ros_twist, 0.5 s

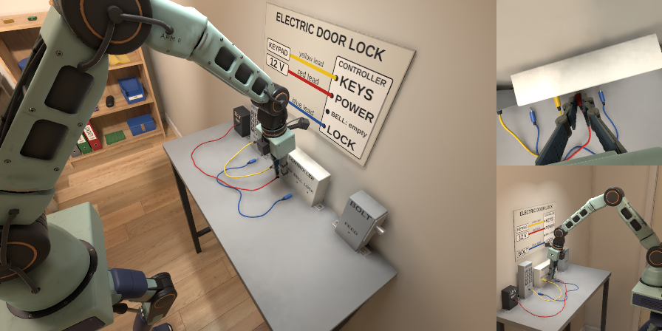R 607 89 62, 22 1 -97, 7 -100 0, 13. Base. Camera 261 -351 615, 34 64 -69, 89 -46 0

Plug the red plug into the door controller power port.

twist: {linear: {x: 0.020, y: 0.002, z: -0.001}, angular: {x: 0.00, y: 0.00, z: 0.00}}
gripper: {position: 0.000}
cmd_vel: {linear: {x: 0.000, y: 0.000}, angular: {z: 0.000}}
